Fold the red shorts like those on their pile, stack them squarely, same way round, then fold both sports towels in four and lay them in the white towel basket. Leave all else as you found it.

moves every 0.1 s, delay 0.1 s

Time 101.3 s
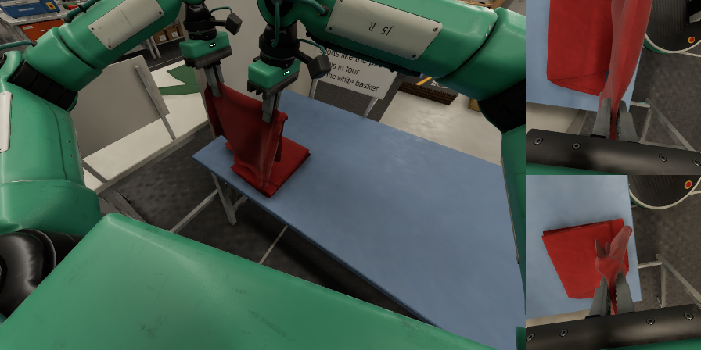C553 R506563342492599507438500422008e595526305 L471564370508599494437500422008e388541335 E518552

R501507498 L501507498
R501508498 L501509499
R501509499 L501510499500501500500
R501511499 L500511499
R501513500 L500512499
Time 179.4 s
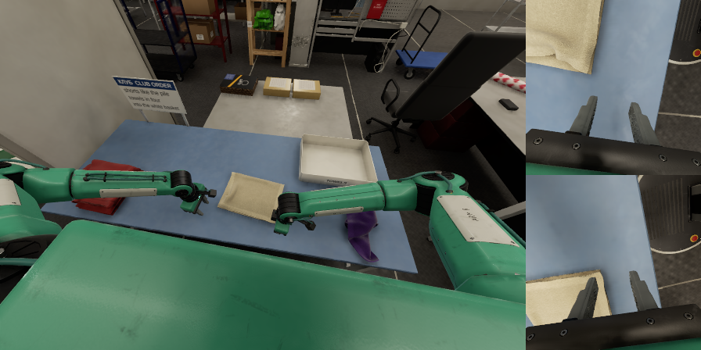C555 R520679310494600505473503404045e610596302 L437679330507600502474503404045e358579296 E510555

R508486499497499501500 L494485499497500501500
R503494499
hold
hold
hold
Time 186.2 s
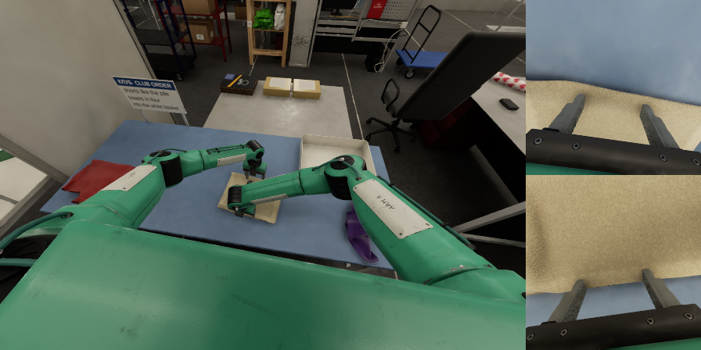C555 R481698333504599515597500474080e558596314 L492698380498600494597500474078e425607329 E510555

hold
R501499499
hold
R501500499 L501500499
R501502500 L501502499
R501503499 L501503498
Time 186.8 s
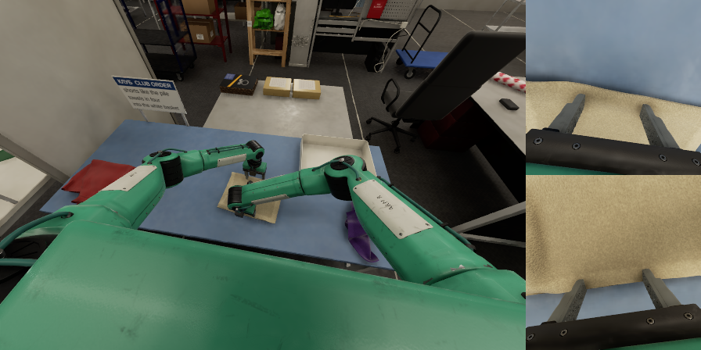C555 R481699333504599515597500474080e558597314 L492699380498600494597500474078e425607329 E510555

R501502499 L500503498
R501502499 L500503499
R501503499 L500503499
R501503500
hold
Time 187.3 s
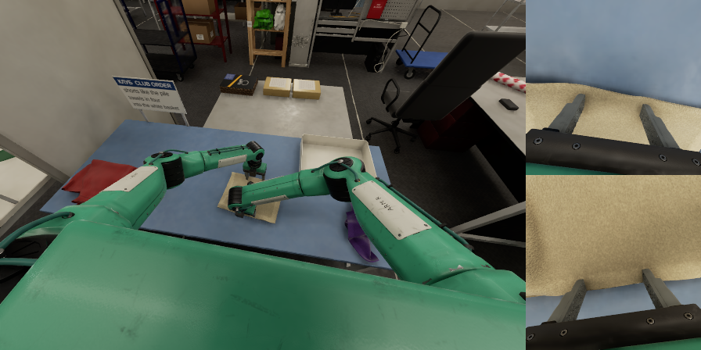C555 R481700334504599515597500474080e557598314 L492700380498600494597500474078e426608329 E510555

hold
R501502500
L500503498
R501502499
L500502498
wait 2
R501502500500500500493 L500502498500500500495
hold
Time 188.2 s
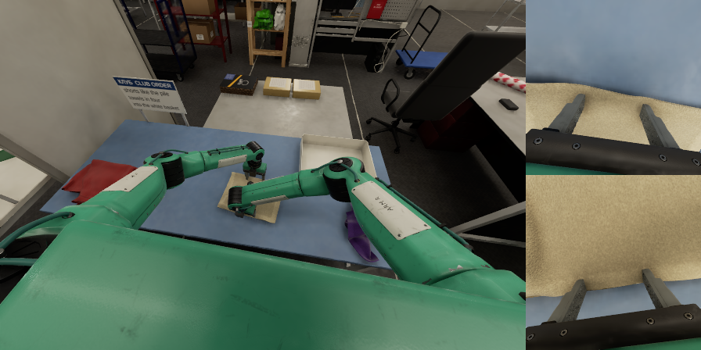C555 R481700334504599515597500474080e557598314 L492700380498600494597500474077e426608329 E510555

hold
L500503499
R501503499500500501494 L500503499500500500494
hold
R501502499 L500502498
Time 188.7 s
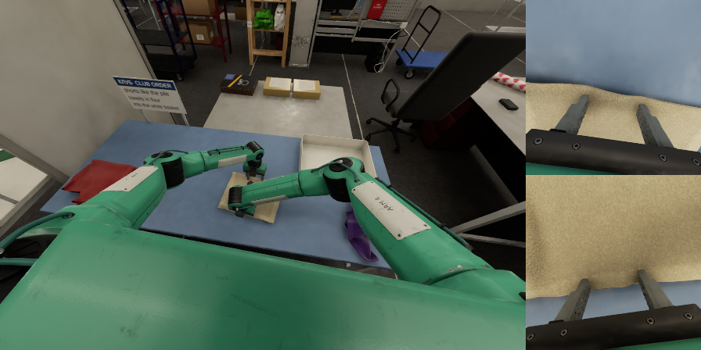C555 R481700334504599515597500474068e557598314 L492700380498600494597500474068e426608329 E510555

hold
R501502499500500500494 L500503498499500500493
hold
L500502498500500500500
hold
R501503499500500500494 L500503498500500500495
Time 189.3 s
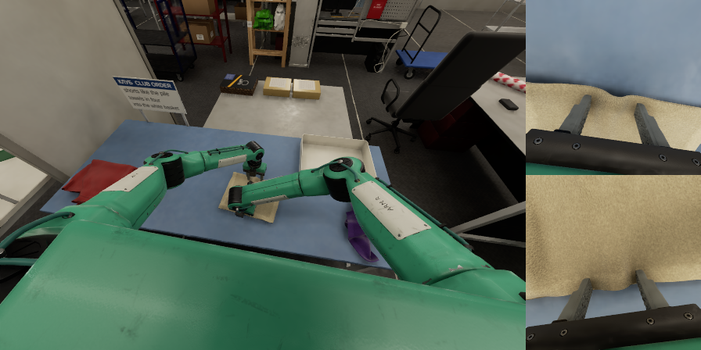C555 R481700334504599515597500474062e557598314 L492700380499600494597500474062e426608329 E510555

hold
R501502499
hold
R501503499500500500494 L500502498500500500493
hold
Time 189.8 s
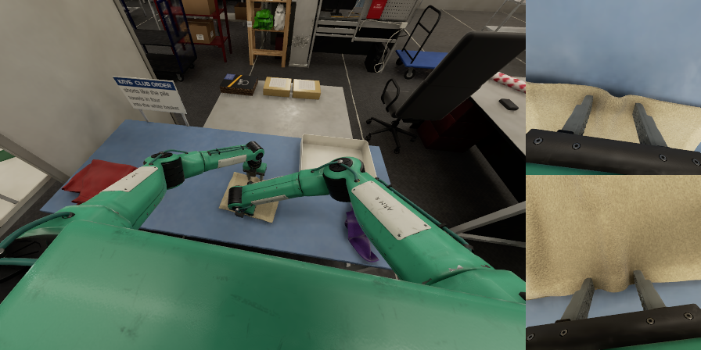C555 R481700334504599515597500474051e557598314 L492700380499600494597500474051e426608329 E510555

R501502499
hold
R501502499500501501494 L500503498499500500494
hold
R501503499500500500500
hold
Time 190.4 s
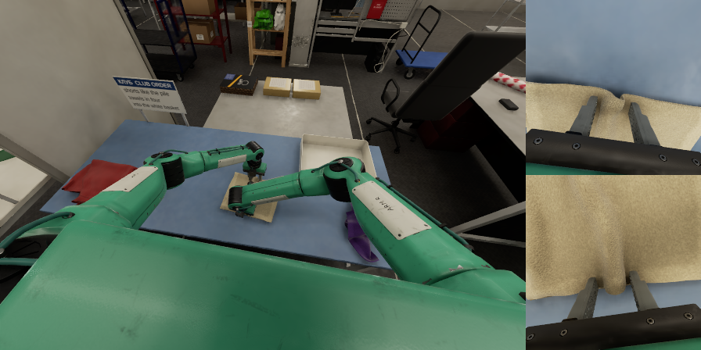C555 R481700334504599515597500474045e557598314 L492700380499600493597500474045e426608329 E510555

R501502499500500500494 L500502499500500500494
hold
R501503499 L500503498
hold
R501502499500500500493 L500502499500500500494
hold
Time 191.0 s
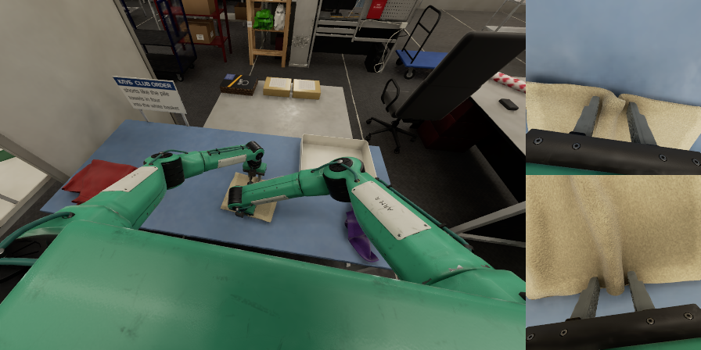C555 R481700334504599515597500474040e557598314 L492700380499600494597500474039e426608329 E510555

R501503499 L500503498
hold
R501502499500500500494 L500502499500500500493
hold
R501503499 L500503499
hold
R501503499500500501493 L500502498500500500494
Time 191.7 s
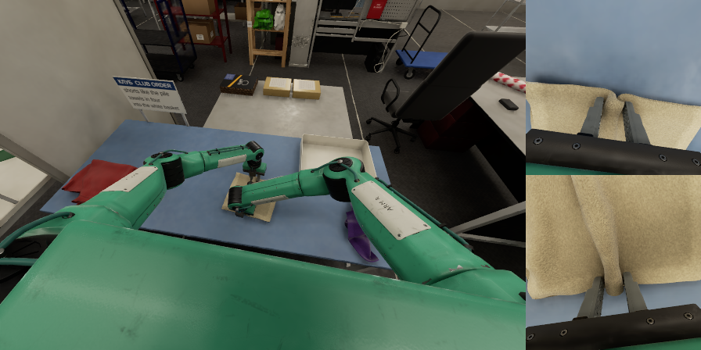C555 R481700334504599515597500474028e557598314 L492700380499600494597499474028e426608329 E510555

hold
R501502499 L500503499
hold
R501503499500501500493 L500503498500500500492
hold
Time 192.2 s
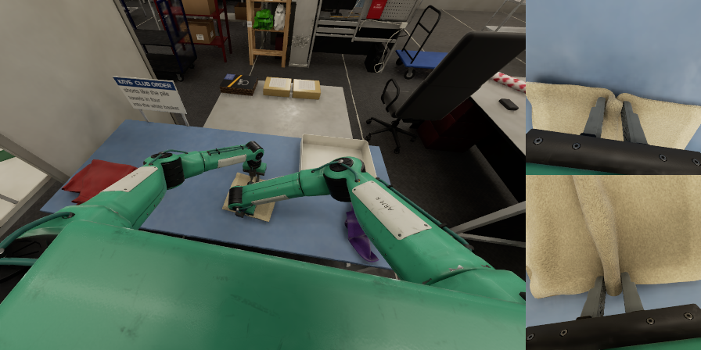C555 R481700334504599515597500475023e557598314 L492700380499600494597499474023e426608329 E510555

R501503499500500500500 L500502499
hold
R501502499500500500492 L500503499500500501492
hold
hold
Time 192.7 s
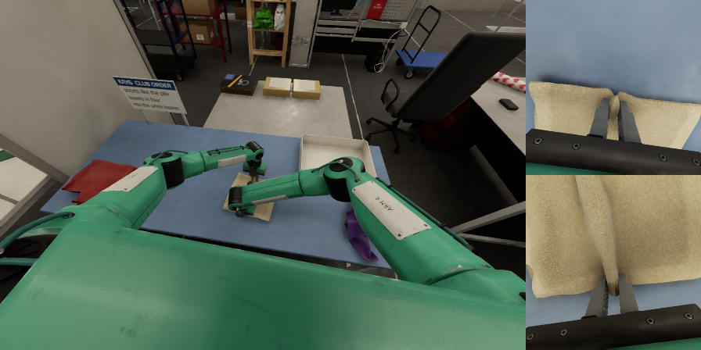C555 R481700334504599515597500474015e557598314 L492700380499600494597500474013e426608329 E510555

R501503499 L500502498500500500500
R501503499500500500493 L500502498500500500493
L500503499500500500494
hold
hold
R501502499500500500494 L500503499500500500495
hold
R501503499 L500502499
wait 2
